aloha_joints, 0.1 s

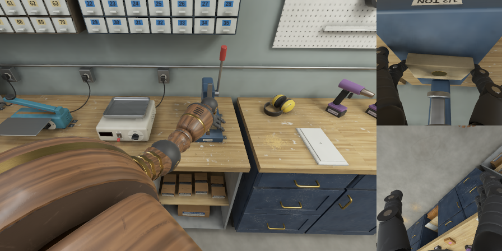R joints -7 143 119 -43 61 109, 436 -370 1299, 0 0 -100, 0 100 0, 126, tips 0 -75 145, 23 74 147, 0 74 147, -23 74 147. L joints 43 24 45 5 -63 -65, 733 565 959, 39 32 -87, -63 78 0, 103, tips 0 63 146, 23 -87 141, 0 -58 147, -23 -89 140. Torso joints 889. Camera 110 61 1622, 53 55 -64, 72 -69 0
[0.758, 0.421, 0.786, 0.087, -1.107, -1.135, 0.82, 0.000, 0.063, 0.146, 0.023, -0.087, 0.141, 0.000, -0.058, 0.147, -0.023, -0.089, 0.140, -0.126, 2.495, 2.074, -0.756, 1.057, 1.911, 1.00, 0.000, -0.075, 0.145, 0.023, 0.074, 0.147, 0.000, 0.074, 0.147, -0.023, 0.074, 0.147, 0.889]

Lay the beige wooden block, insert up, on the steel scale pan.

[0.695, 0.429, 0.915, 0.099, -1.176, -1.112, 0.70, 0.000, 0.034, 0.147, 0.023, -0.083, 0.143, 0.000, -0.012, 0.142, -0.023, -0.090, 0.140, -0.122, 2.491, 2.076, -0.760, 1.059, 1.914, 1.00, 0.000, -0.075, 0.145, 0.023, 0.074, 0.147, 0.000, 0.074, 0.147, -0.023, 0.074, 0.147, 0.889]
